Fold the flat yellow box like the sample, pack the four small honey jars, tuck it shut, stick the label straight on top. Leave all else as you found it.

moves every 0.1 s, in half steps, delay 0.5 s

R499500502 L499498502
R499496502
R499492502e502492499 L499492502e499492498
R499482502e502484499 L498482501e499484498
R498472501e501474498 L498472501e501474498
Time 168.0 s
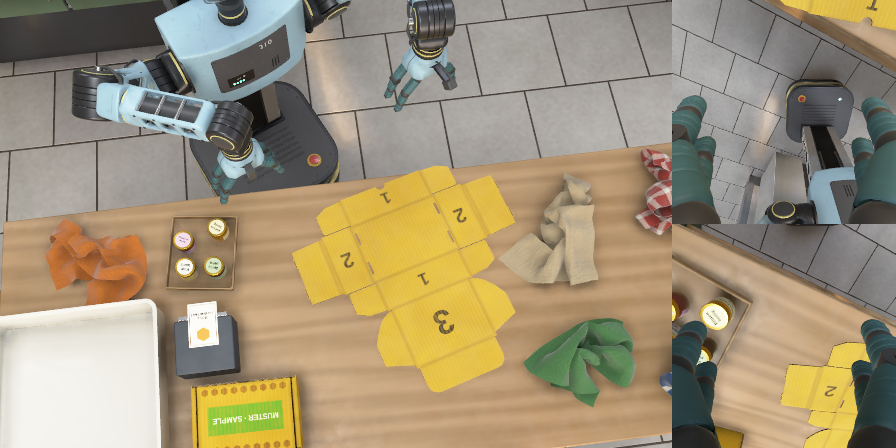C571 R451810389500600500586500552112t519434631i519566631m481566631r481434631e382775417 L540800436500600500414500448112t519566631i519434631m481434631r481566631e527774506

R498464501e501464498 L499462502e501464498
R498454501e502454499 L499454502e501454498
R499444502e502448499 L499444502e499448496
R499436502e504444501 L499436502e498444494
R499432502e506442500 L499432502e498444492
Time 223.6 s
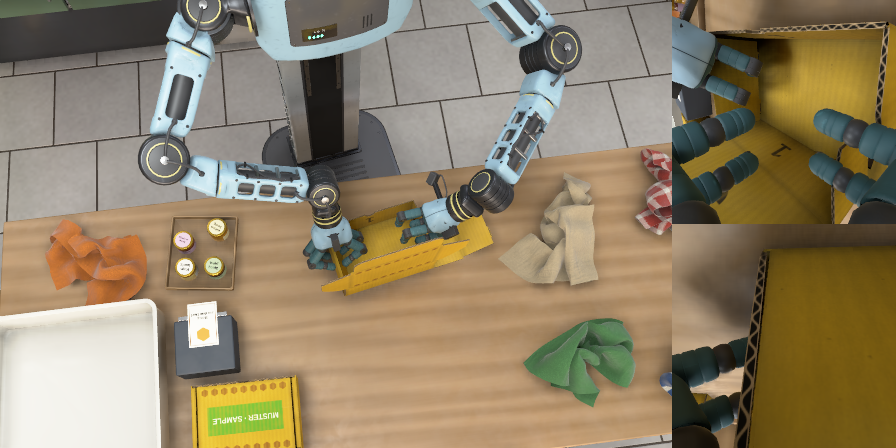C571 R496849353513586452596501529017t519483607i519517605m481514605r481486606e418774383 L531832365429568483565573522036t518526611i519474611m481474611r481527611e602781442

hold
Ri500496499
R498502499t500503499m500497499r500505498
Ri500497499 Lt501501499
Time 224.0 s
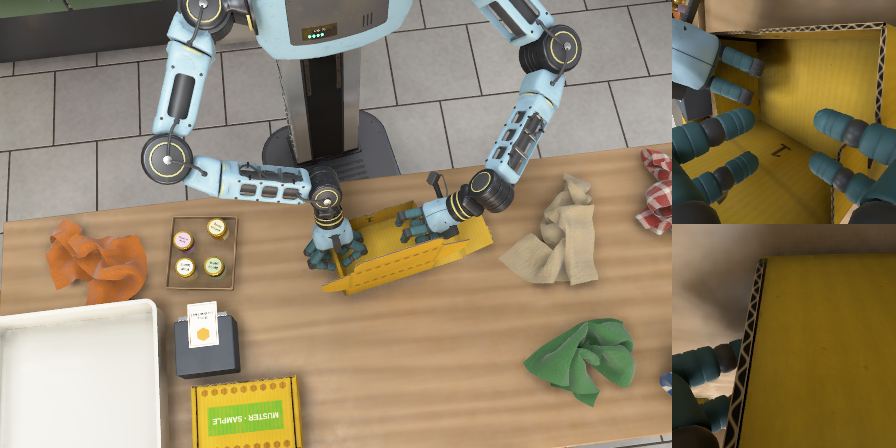C571 R496849353511588454596502528016t519484607i519516606m481514605r481485606e418774383 L531832365429569484565572522037t518527611i519474611m481474611r481527611e602781442

R497508497497498497500
R494518495495496497500
R492524494 Lt500500499
R492530494 Lt499499499
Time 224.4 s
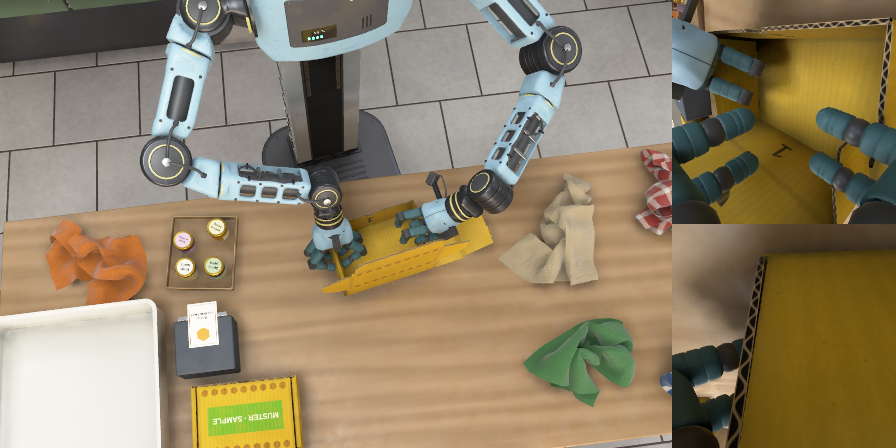C571 R496849353512587453596502528013t519485608i519514606m481513606r481486607e418774383 L531832365429569484565573522038t518528612i519474611m481474611r481527611e602781442

R492532494
Lr500504500
hold
hold
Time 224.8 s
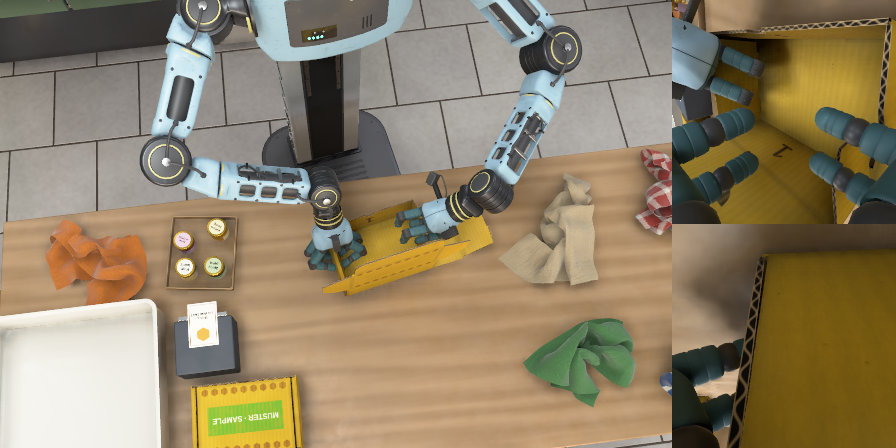C571 R496849353512587452596502528012t519486608i519514606m481512606r481487607e418774383 L531832365429568483565573522037t519527611i519474611m481474611r481527611e602781443

hold
R494520493494496493500t500503499i500497499m500497499r500505498
R494512493t500507495i500492494m500491494r500511493
R494506493t500510493i500488491m500487491r500515489
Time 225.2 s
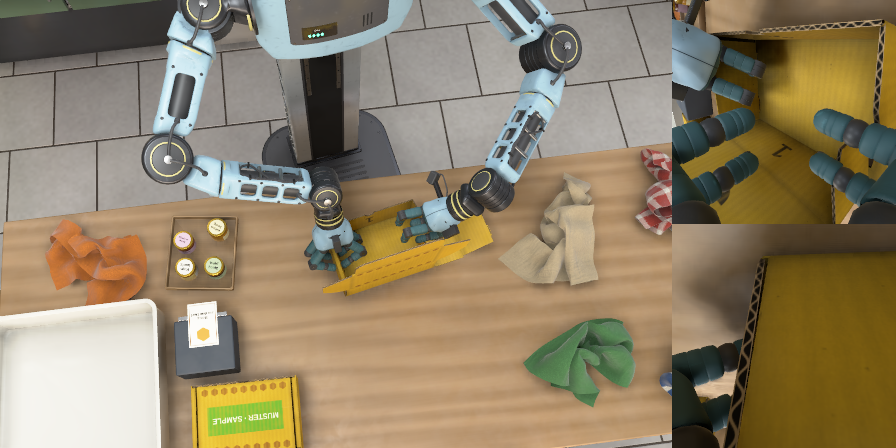C571 R496849353511587453596503528011t519486607i519513606m481511606r481487607e419775383 L531832365429568483565573522036t518526611i519474611m481474611r481527611e602781442

R494502493
R494500495i500492493
Ri500493494 Lr500505502
Rm500490490
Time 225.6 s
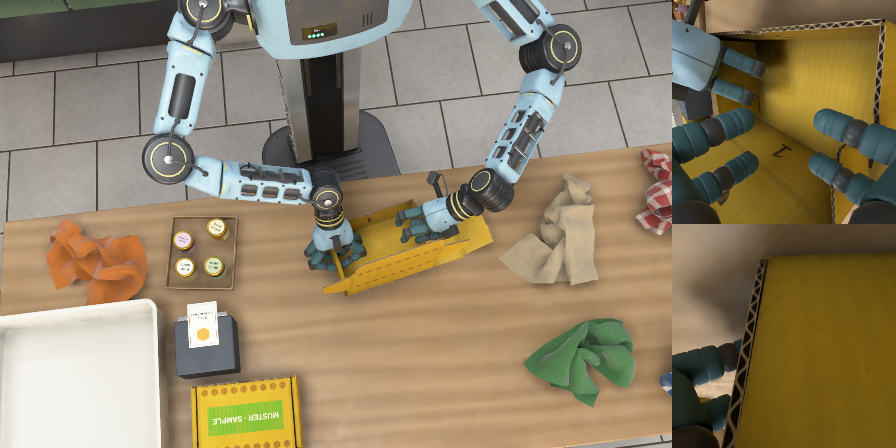C571 R496849353511588453596503528009t519486607i519512606m481511606r481487606e419775383 L531832365429568483565573522036t518526611i519474611m481474611r481526611e602781442

hold
Lr500505502
hold
hold
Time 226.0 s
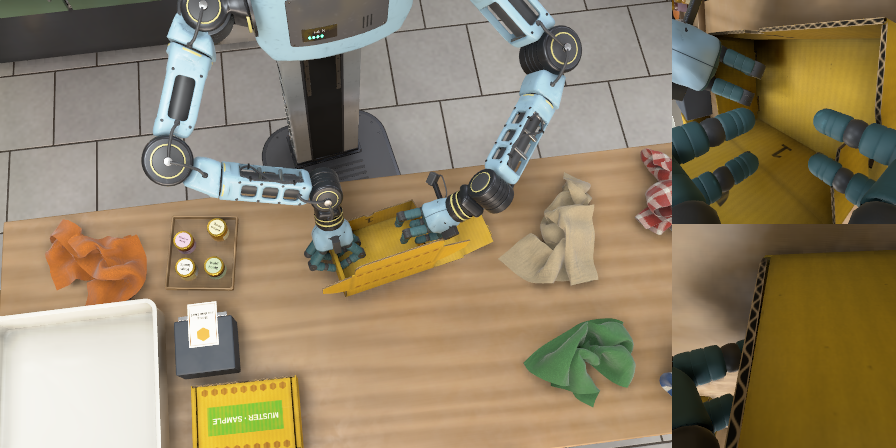C571 R496849352510587452596504527004t519488606i519508604m481508606r481489606e418775383 L531832365429568483565573523036t518526611i519474611m481474611r481526610e602781442

R496504499t500506496i500496497m500493493r500510492
R494506500t500503498i500500499m500496496r500507495 Lr500506502
R494514500t500502498i500502500m500498497r500505496
R494522500t500501499i500503501m500499498r500504498
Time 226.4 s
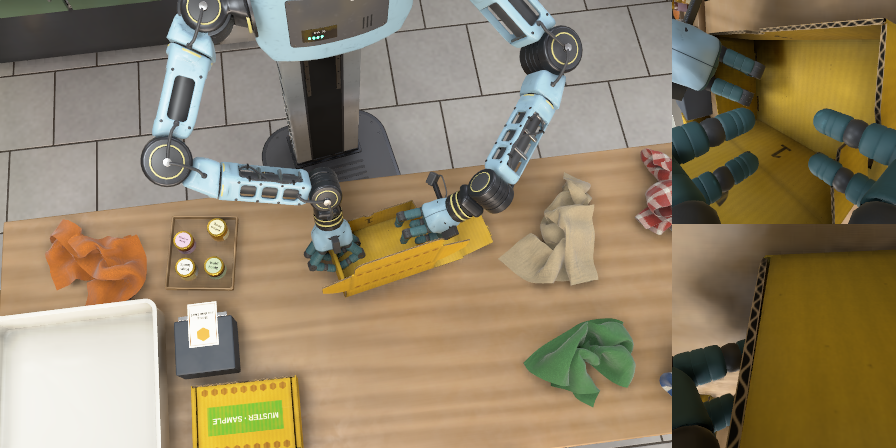C571 R496849352511587452596503527004t519488607i519508604m481508606r481489606e418775383 L531832365429568483565573522036t518526611i519474611m481474611r481526610e602781443

R494528500t500501499m500500498r500503498
R493534498t500501500i500502502m500501500r500502499 Lr500505501
R493536498t500501500i500502501r500502499
Ri500502501m500501501r500501500 Lr500504501
Rt500501500i500502501
Rt500501500m500501501
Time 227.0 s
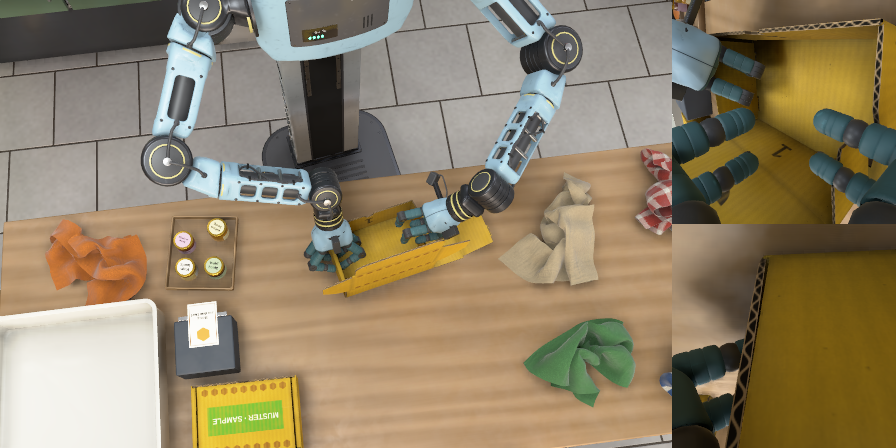C571 R496849352511587452596503528008t519486607i519510605m481510606r481488607e418775383 L531832365429568483565573522036t518526611i519474611m481474611r481527611e602781443

hold
Ri500501500
R491526496t500502498i500499499m500499499r500504498
R493516496t500506496i500493495m500493495r500510494 Lr500504500
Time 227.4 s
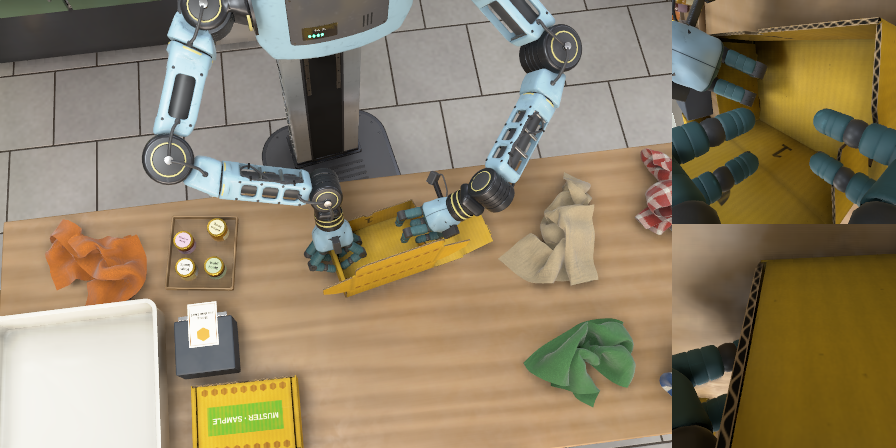C571 R496850352510588453596503528011t519485608i519513606m481511606r481486607e419775383 L531832365429568483565573522036t518526611i519474611m481474611r481527611e602781442

R493504496t500511492i500487490m500488490r500515488
R493498496t500511492i500488491m500487490r500517487
R495494497r500516487
R495494497t500510492i500495497m500491493 Lr500505502
hold
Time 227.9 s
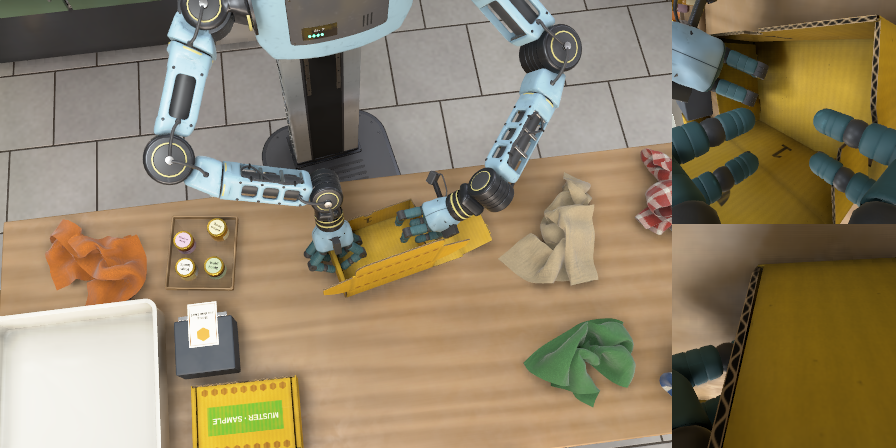C571 R496850352510588453596504528012t519485608i519513607m481512607r481486608e419775383 L531832365429568483565573522036t518526611i519474611m481474611r481527611e602781442

Lr500506503
hold
hold
R494500502t500509493i500497498m500492494r500513488 Lr500507503
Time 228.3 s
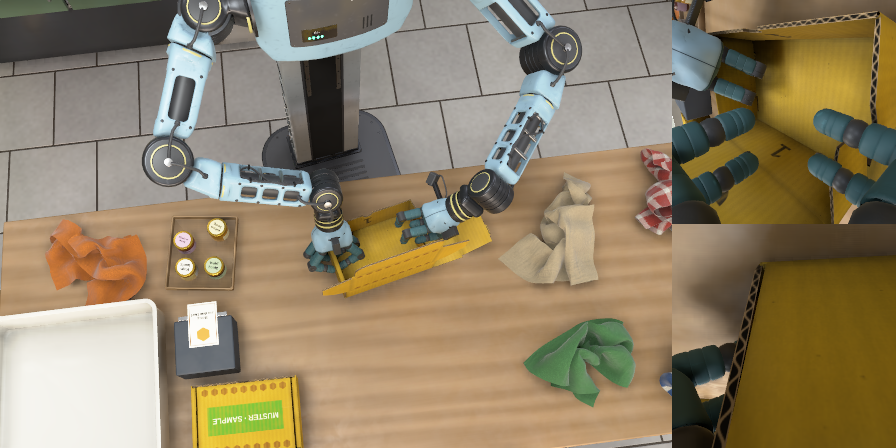C571 R495850352510588453596504527003t519486607i519506602m481507605r481488608e418775383 L531832365429568483565573523036t518526611i519474611m481474611r481525609e602781443

R492502500t500506495i500501500m500496496r500510491
R492510500t500504496i500503502m500499498r500507493 Lr500507504
R494518502t500503497i500504503m500500499r500506495e488498503
R494524502t500502498i500505503m500501500r500504496e493504504 Lr500507503
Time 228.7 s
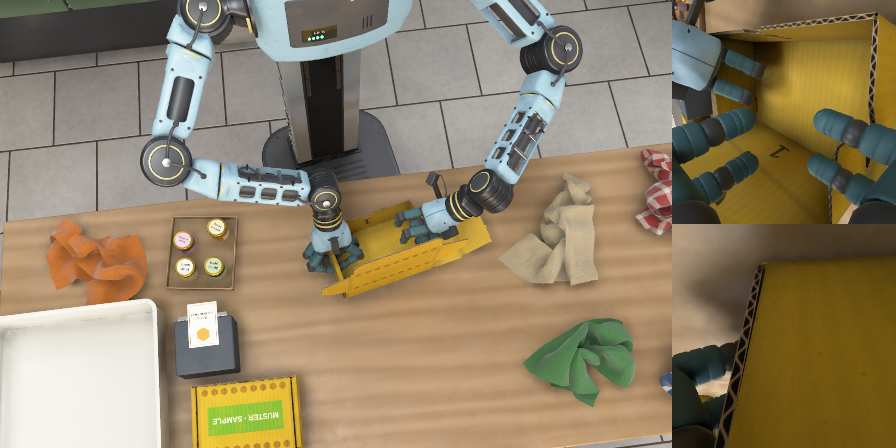C571 R495849351510587452596504527004t519487608i519506603m481508605r481488608e418775383 L531832365429569483565573522036t518526611i519474611m481474611r481525609e602781443

R494530502i500503501m500502500
R492530502t500502499i500503501m500502501r500503498 Lr500506502
Rt500502499r500503498
Rm500502501r500502499
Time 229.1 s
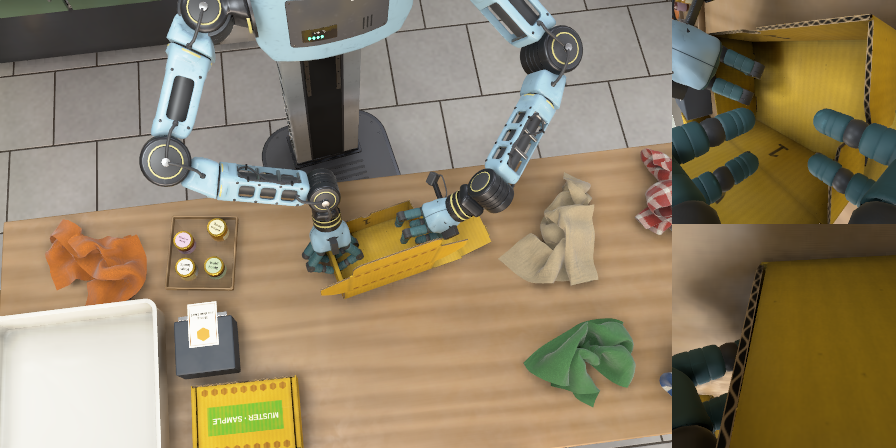C571 R495850351510587452596504527006t519486608i519508604m481509605r481488608e418775383 L531832365429569483565573522036t518526611i519474611m481474611r481526610e602781443

Rt500502500i500501501
Ri500501501 Lr500505502
hold
R493522498t500503498i500500499m500499500r500504498
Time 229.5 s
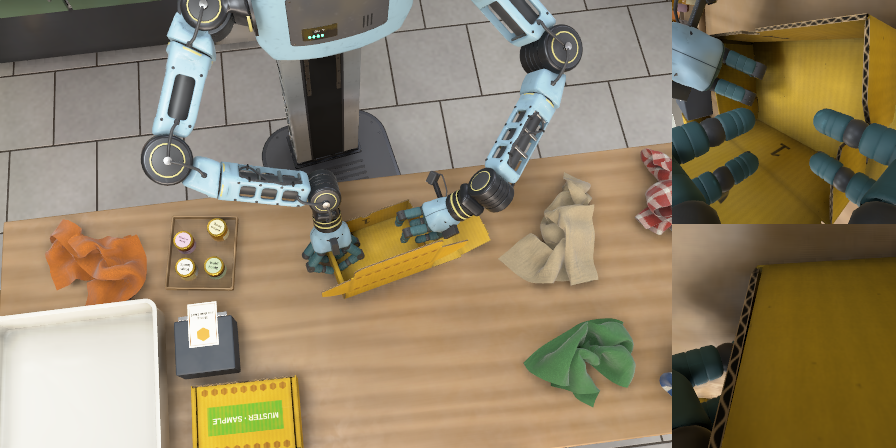C571 R495850352510588453596504527011t519485608i519512606m481511606r481486608e418774383 L531832365429568483565573522036t518526611i519474611m481474611r481527611e602781443

R493516496t500506496i500495496m500495497r500509495 L494502495
R493512496t500510493i500490492m500490492r500514490 L490500493r500505501
R493510498i500490493m500490493 L488492493
Rt500511494i500493496m500492495r500515490 L490484495
Rt500510494i500496499r500514490 L495472497
R496510499 L509464502500500500500r500505501
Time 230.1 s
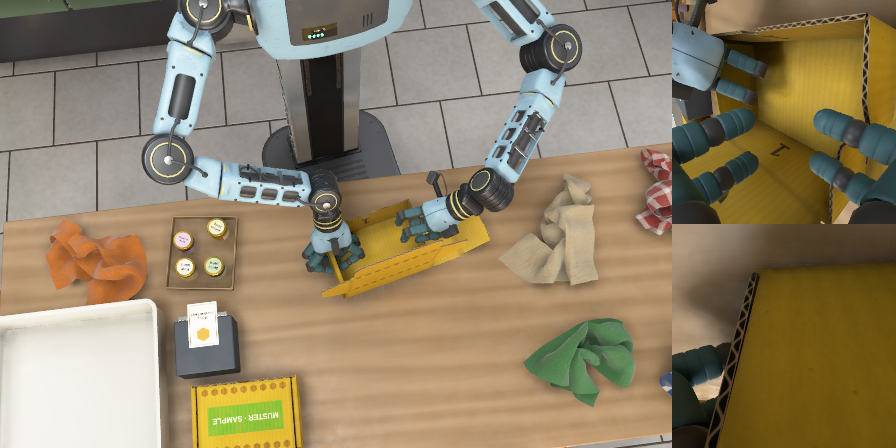C571 R495851352510588453596504528013t519484608i519513607m481512606r481486608e419774383 L531832365429568483565573522036t518526611i519474611m481474611r481527611e602781442

Rm500492495 L548470515497500490500
L583488528497500482500
L583530528496500480500r500503500
L553564518497498484500e510500520
